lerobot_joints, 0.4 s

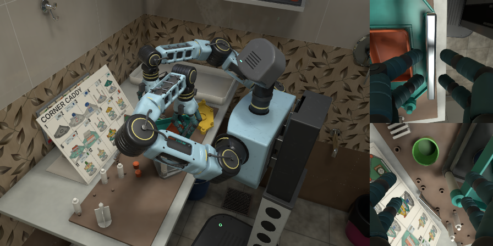R joints 117 2 -96 68 -64 96 82, 467 46 193, 0 0 -100, -96 29 0, 81, tips 19 -49 131, 19 48 131, -19 48 131, -19 -48 131. L joints 125 39 -89 125 130 -92 94, 280 80 191, -10 -2 -100, -99 -12 10, 19, tips 19 18 131, 19 -18 131, -19 -18 131, -19 17 131. Torso joints 612. Base. Camera -134 835 904, 38 -68 -63, -85 -52 4
{"right_j1.pos": 116.6, "right_j2.pos": 2.3, "right_j3.pos": -95.7, "right_j4.pos": 67.9, "right_j5.pos": -63.7, "right_j6.pos": 95.8, "right_j7.pos": 82.3, "right_grip.pos": 73, "right_thumb_x.pos": 18.6, "right_thumb_y.pos": -49.3, "right_thumb_z.pos": 130.9, "right_index_x.pos": 18.6, "right_index_y.pos": 48.4, "right_index_z.pos": 131.4, "right_middle_x.pos": -18.6, "right_middle_y.pos": 48.4, "right_middle_z.pos": 131.3, "right_ring_x.pos": -18.6, "right_ring_y.pos": -48.3, "right_ring_z.pos": 131.4, "left_j1.pos": 124.7, "left_j2.pos": 38.6, "left_j3.pos": -89.5, "left_j4.pos": 125.0, "left_j5.pos": 130.5, "left_j6.pos": -91.6, "left_j7.pos": 94.5, "left_grip.pos": 17, "left_thumb_x.pos": 18.6, "left_thumb_y.pos": 17.8, "left_thumb_z.pos": 130.8, "left_index_x.pos": 18.6, "left_index_y.pos": -17.8, "left_index_z.pos": 130.6, "left_middle_x.pos": -18.6, "left_middle_y.pos": -17.6, "left_middle_z.pos": 130.5, "left_ring_x.pos": -18.6, "left_ring_y.pos": 17.4, "left_ring_z.pos": 130.7, "t1.pos": 612.1, "forward.pos": 0.0, "left.pos": 0.0, "turn_left.pos": 0.0}

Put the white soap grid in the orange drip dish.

{"right_j1.pos": 112.8, "right_j2.pos": 9.5, "right_j3.pos": -95.8, "right_j4.pos": 73.6, "right_j5.pos": -67.9, "right_j6.pos": 94.5, "right_j7.pos": 45.0, "right_grip.pos": 76, "right_thumb_x.pos": 18.6, "right_thumb_y.pos": -50.9, "right_thumb_z.pos": 130.8, "right_index_x.pos": 18.6, "right_index_y.pos": 50.8, "right_index_z.pos": 131.2, "right_middle_x.pos": -18.6, "right_middle_y.pos": 50.8, "right_middle_z.pos": 131.2, "right_ring_x.pos": -18.6, "right_ring_y.pos": -50.7, "right_ring_z.pos": 131.3, "left_j1.pos": 126.7, "left_j2.pos": 47.9, "left_j3.pos": -92.3, "left_j4.pos": 122.1, "left_j5.pos": 128.4, "left_j6.pos": -98.1, "left_j7.pos": 94.1, "left_grip.pos": 31, "left_thumb_x.pos": 18.6, "left_thumb_y.pos": 25.7, "left_thumb_z.pos": 130.6, "left_index_x.pos": 18.6, "left_index_y.pos": -25.3, "left_index_z.pos": 130.7, "left_middle_x.pos": -18.6, "left_middle_y.pos": -25.4, "left_middle_z.pos": 130.5, "left_ring_x.pos": -18.6, "left_ring_y.pos": 25.0, "left_ring_z.pos": 130.7, "t1.pos": 612.5, "forward.pos": 0.0, "left.pos": -0.1, "turn_left.pos": 0.0}
